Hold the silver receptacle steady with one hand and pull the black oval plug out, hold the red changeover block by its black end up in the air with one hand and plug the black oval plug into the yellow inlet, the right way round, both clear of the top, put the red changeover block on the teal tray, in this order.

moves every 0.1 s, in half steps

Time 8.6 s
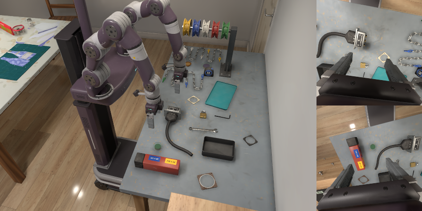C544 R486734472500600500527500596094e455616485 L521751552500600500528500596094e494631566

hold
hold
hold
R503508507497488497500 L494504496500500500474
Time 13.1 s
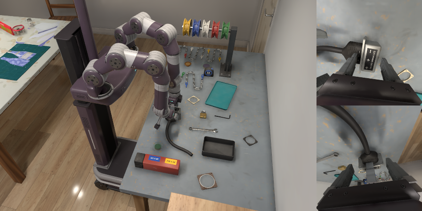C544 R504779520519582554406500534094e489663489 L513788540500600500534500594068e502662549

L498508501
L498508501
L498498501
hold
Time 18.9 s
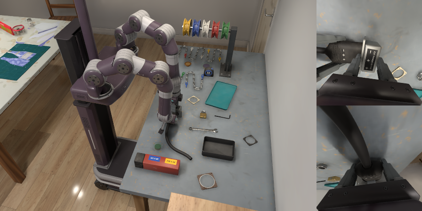C544 R507796527515582555404499527069e492680495 L514788545503600507534492594048e500663551

R494494502501514497500
R491494504501524497500
R491494504500522500500
R496496500500504500500
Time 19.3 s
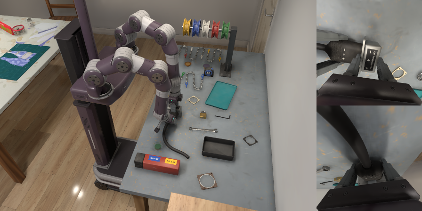C544 R506796527523582552409500541069e491680497 L514788545503600507534492594048e500663550

R503496497502484499500
R505496496502476499500
R505494496500478500500
R499494498500496500500
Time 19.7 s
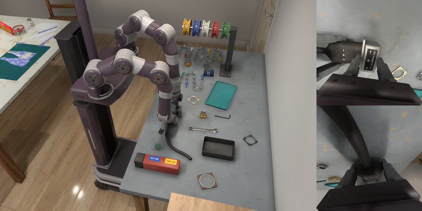C544 R507796526515582555404500527069e492680495 L514788544503600507533492594048e500663550

R494496502500514500500
R491496504500524500500
R490494502500522500500
hold
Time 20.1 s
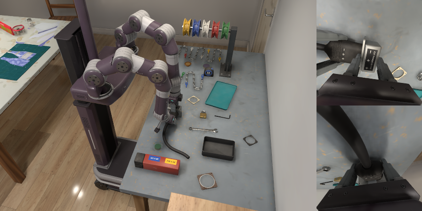C544 R506796527523582552409500541069e491680496 L514788545503600507534492594048e500663550

R500496500502496499500
R502496499502488499500
R501496497499488498500
R499494498499492498500
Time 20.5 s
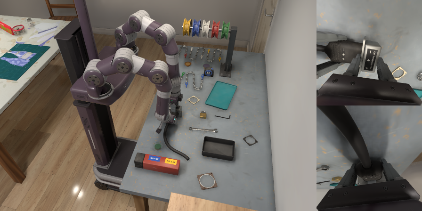C544 R506796527520582553406500534069e491680496 L514788545503600507534492594048e500663550

hold
hold
hold
R495496487 L497498497498500501500
R489496474 L495498489494500502500
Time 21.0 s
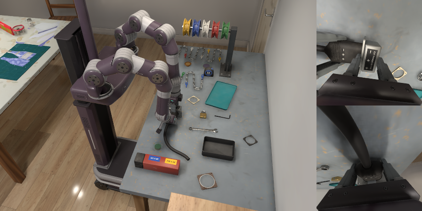C544 R506796526519582553406500534069e491680495 L514788544502600506534493594048e500663550

R486496467502496499500 L493498488494500502500
R489494468500494500500 L493498488494500502500
R490494470500492500500 L490494487493500503500
R491494473500490500500 L494494490
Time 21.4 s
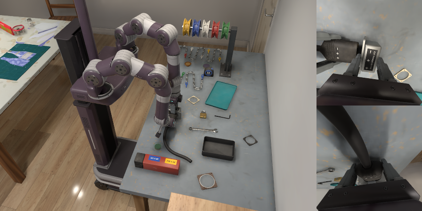C544 R504796519517582555405500530069e491680487 L513788541500600501534499594048e503662548

R493498483 L497496497498500501500
hold
L496496502
hold
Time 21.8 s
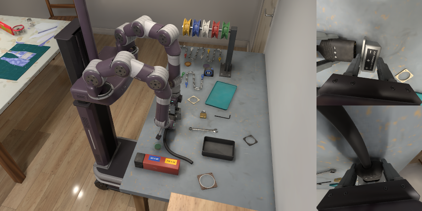C544 R503796517515582555404500527069e491680485 L513788540500600501534499594048e504661547

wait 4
L496498502
hold
hold
R497482497 L497500503498500501520
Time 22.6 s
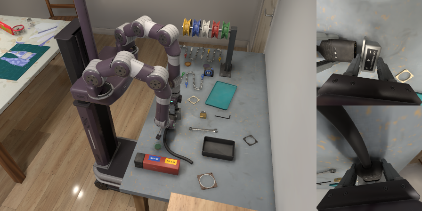C544 R503796517515582555404500527069e491680485 L513788540500600501534500594048e504662547

R494466491
R495450487
R493438483 L496496502500500500500
R492430480 L498476501
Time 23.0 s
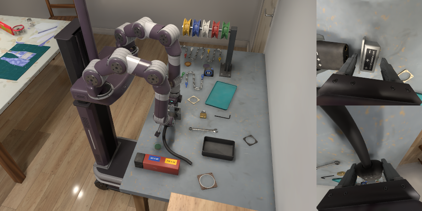C544 R502785513516582555404500528069e489670482 L512788540500600500534500594068e505661547

R491428478 L498450501
R494426470502498495500 L496422502
R500428463505498487500 L496400502500502500500
R512444456510498472500 L497392499503512501500
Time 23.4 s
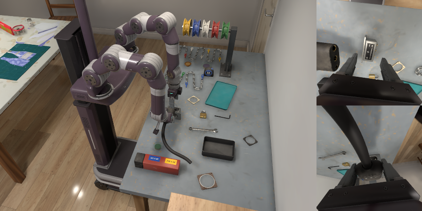C544 R502770506521579558404506527069e484657476 L512770540501600500535500594068e501647549

R523462452514498460500 L498398494505524502500
R527470450513500453500 L498438490512544502500
R526472448509502453500 L498480486516562502500
R523474450502502452500 L500502485517570504500
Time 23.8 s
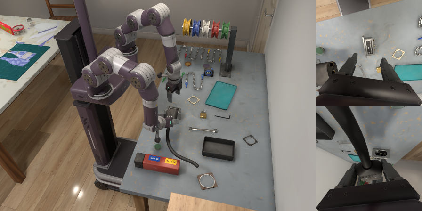C544 R508764495544562565410534528069e477659463 L512759538501600508566493575068e494636550

R520474449499504451500 L498506486516570502500
R516474450496506452500 L498506486517570500500
R514474449492506454500 L498504484517570500500
R512474450489508453500 L498504484517568500500
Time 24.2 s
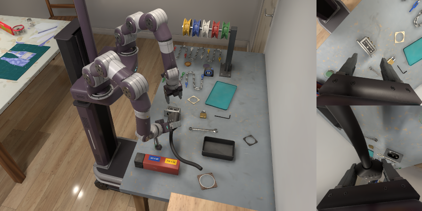C544 R511759484565545561429564529069e469664453 L512761534508598519594487530068e490639543

R510476451485508452500 L500504483517568500500
R507476449484510455500 L500506485516570498500
R507474449482510456500 L500504483516570498500
R506476450478512457500 L500504483516568498500
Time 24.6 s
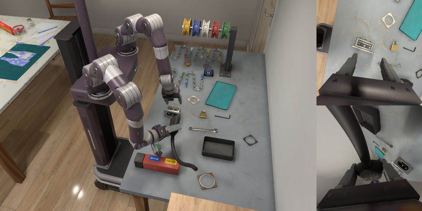C544 R513755474580529553452584525069e463670447 L512762530519595524598485484068e486642537

R503476449476514458500 L499504481516568496500
R499476451475514460500 L498504479515568494500
R497476451473514461500 L498504479515570494500
R497478456475514465500 L500504478517570493500
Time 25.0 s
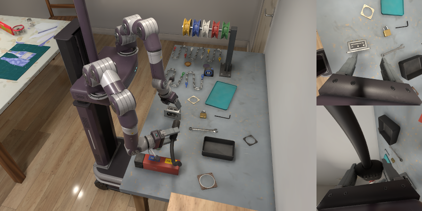C544 R513750461591510540485598510069e457676443 L512763525536591521571488431068e480645533

R497480462477512470500 L499504477517568493500
R498484473483510479500 L496504476516568491500
R498488484489508485500 L496504474514570492500
R498494494 L496504476514566492500
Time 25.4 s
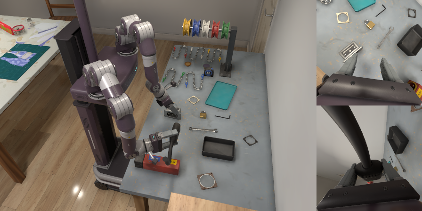C544 R513748456594500533499600501069e454680442 L512764519548587511533494406068e476647530

R498496501 L495502478511558491500
R499496503498500501500 L495502483508544493500
R499496503 L495500489505528496500
R499496503497500499500 L498500496503514497500
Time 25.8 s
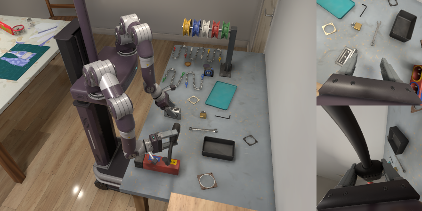C544 R513748455595500533500600501069e454680441 L511765515555584500498501400068e473649529

hold
hold
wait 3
L500498504
hold
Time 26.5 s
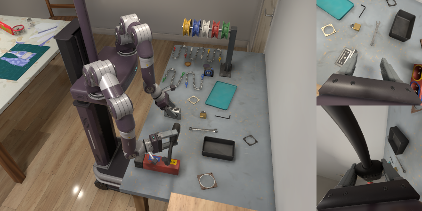C544 R513748455595500533500600500069e454680441 L511765515555583500498501400068e473649529

L500498504
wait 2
R499494503 L497496503
R499486503e500488500 L497488503e500490500
R500472504e500474500 L499476503e502478499
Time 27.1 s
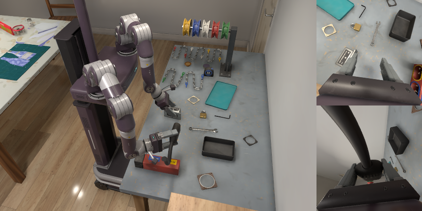C544 R513747455595500533500600500069e454679442 L511764515555583500498501400068e473648529

R499466503e500468500 L499468503e502470499
R497474503e499476498 L499476503e502476499
L499488503
R499494503
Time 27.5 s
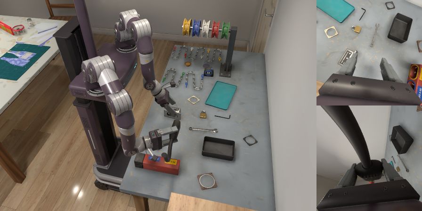C544 R513743456595500533500600500069e454675441 L511760515555583500498501400068e473644529

hold
hold
hold
hold
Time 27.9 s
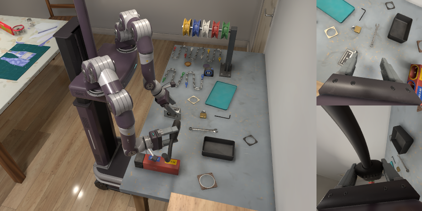C544 R513742456595500533500600500069e454674441 L512760515555583500498501400068e473644529

B498493496
B495482489
L495498498500500500500 B492470482
B488460476
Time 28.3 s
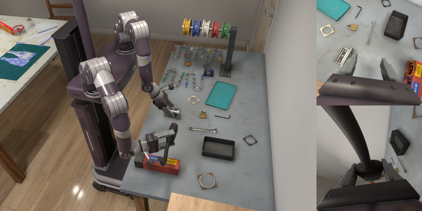C544 R507742448595500530500600500069e447674434 L507760507555583498495500400068e469644521

B485451471
B484445468
B483443466
B483444466
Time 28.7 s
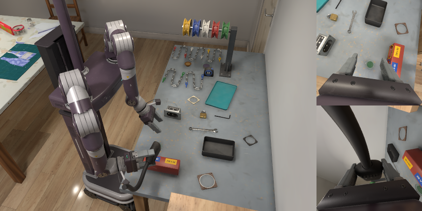C544 R483743419598500521500600500069e423674412 L489760478555583493486501401068e453644497

B484448469
B486454472
B489463478
B493474485
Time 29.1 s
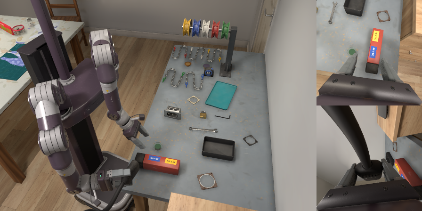C544 R460742396599500513500600501069e401674395 L471760455554583489478501403068e437644477

B497488492
hold
hold
hold
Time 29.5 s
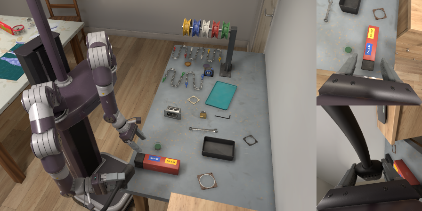C544 R457742393599500511500600500069e397674393 L469760452554583488476501403068e435644474

R495498498498500501500
hold
hold
hold
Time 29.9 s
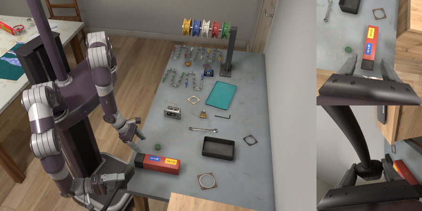C544 R457743393599500511500600500069e397674392 L468760452554583488476501403068e434644474

hold
hold
hold
L496502502500500500519
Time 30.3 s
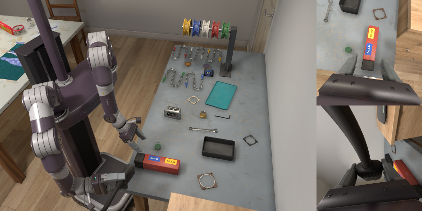C544 R457743393599500511500600500069e397674392 L469760452554583488476501403068e434644474

L493520503
L484544504
L476574505
L474596504
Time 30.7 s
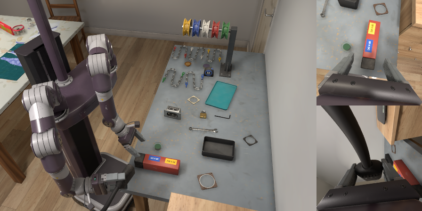C544 R457743393599501511499600500069e397674392 L466769452554583488476501403087e433653470

L489602500
L508596499498500501500
L526580496
L535564495
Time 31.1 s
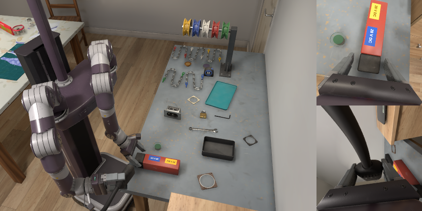C544 R457743393599501511499600500069e397674392 L467790451554583488477502403087e434673467

L528546495
L518530497
L508514499
L503502501
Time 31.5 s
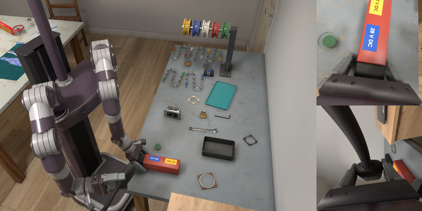C544 R457743393599500511500600500069e397674392 L472798450554583488477501403087e438681468

hold
hold
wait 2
L500498500
hold
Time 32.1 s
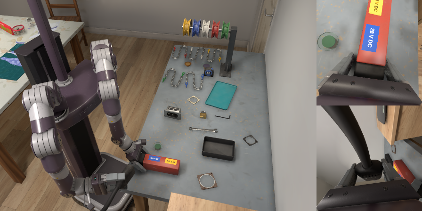C544 R457743393599500511500600500069e397674392 L472798450554583488476501403087e438681468

hold
hold
L499498503500500500460
L499498503500500500460
L499498503500500500460
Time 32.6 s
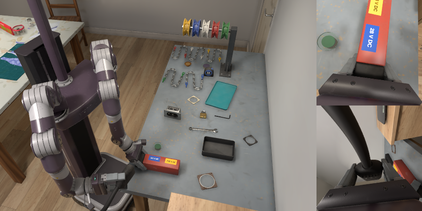C544 R457743393599500511500600500069e397674392 L472798450554584488476501403064e438681468

L499498503500500500490
L499498503500500500490
L500498504500498500490
hold
hold
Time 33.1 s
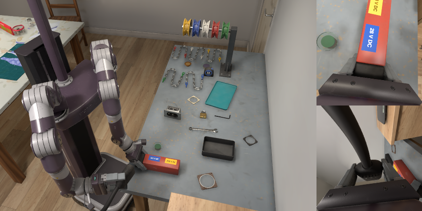C544 R457743393599500511500600500069e397674392 L472798450553583487476500403064e438681468

L503484503501500497500
L512462502500500494500
L522436495497500488500
L529414492496500484500
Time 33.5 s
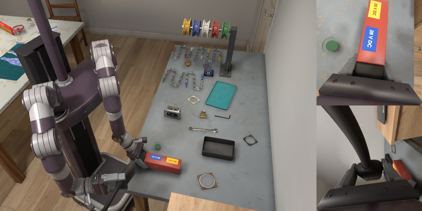C544 R458743393599500511500600500069e397674392 L474791450555583487476501403064e439675468

L539408490495500483500
L550410486494500481500
L559416487494500481500
L563422485495500483500
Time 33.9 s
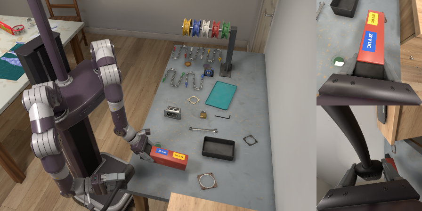C544 R457743393599500511500600500069e397674392 L484774447562577485476501403064e443662471

L567432485498500490500
L569442485502498506500
L564454487505498517500
L554474489505498524460
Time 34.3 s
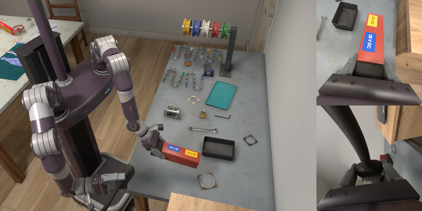C544 R457743393599500511499600500069e397674392 L499763443558580487477502403063e453652476

L544478491505498524490
L540472492504500524490
L537464491503500523490
L539458490504500520500
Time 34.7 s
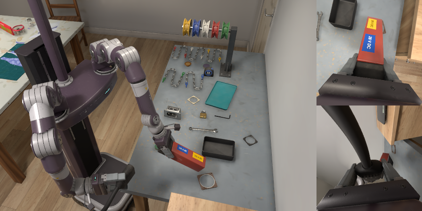C544 R457743393599501511499600500069e397674392 L508759442540591492477501403064e462649479

L533450491504500520500
L512420497501502513500
L487396505
L457390522498500496500
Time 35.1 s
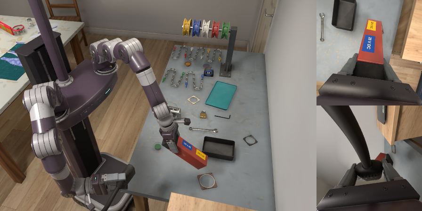C544 R458743393599501511499600500069e397674392 L512747440529596493476500403064e464640485

L437408532497490499500
L438434528493470503500
L446462516488454507500
L457482507484444509500
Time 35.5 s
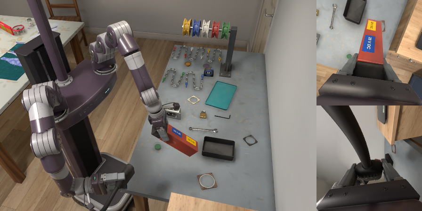C544 R457743393599500511500600500069e397674392 L499731445527596494496495400064e455626490

L466490501481440508500
L467492503481438508500
L465492504483438507500
L467490503485440506500
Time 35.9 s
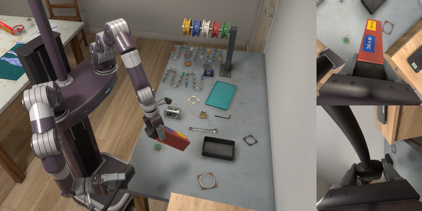C544 R457743393599500511500600500069e397674392 L492730445522597493543484411064e453624490

L468490502486440508500
L469492504486438508500
L471492503488438507500
L470490506488440507500
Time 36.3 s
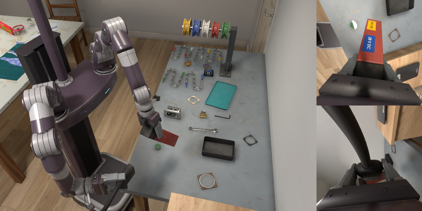C544 R457743393599500511500600500069e397674392 L486730445518598493576482437064e451622491

L470490506488440507500
L470490506490438508500
L468492507493438509500
L470492506492438507500
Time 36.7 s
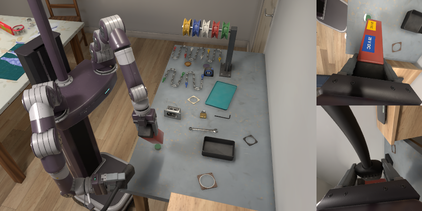C544 R457743393599500511500600500069e397674392 L478730445512599492598487486064e448621491

L471492508494438507500
L471490508495438509500
L471492508495438509500
L471490508495438509500
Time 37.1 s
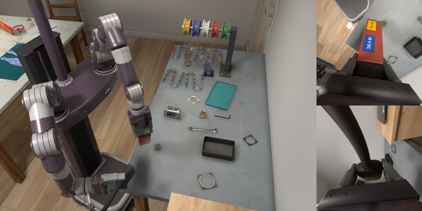C544 R457743393599500511500600500069e397674392 L472729446508599491594495533064e446619492

L471492509497438510500
L471492509498438512500
R496500506498496501500 L471492509500438511500
R491512515496486502500 L471490509499438509500
